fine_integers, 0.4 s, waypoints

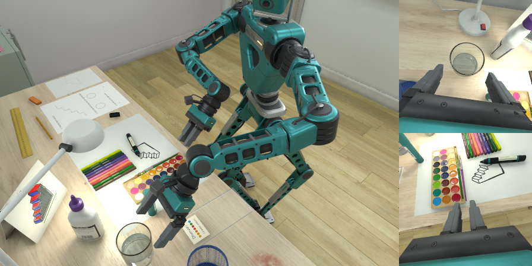R 424 217 48, 65 25 -72, 36 -93 0, 20. L 587 548 111, 64 18 -74, 28 -96 0, 94. Camera 573 927 751, -20 -71 -68, -96 27 0
42351,21748,4808,-27426,-5171,-11136,2047,58737,54815,11078,-28150,-4004,-10829,9400

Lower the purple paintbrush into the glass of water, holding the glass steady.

44574,22688,2604,-27421,-5166,-11125,2047,60450,55307,7662,-28147,-3999,-10829,9400
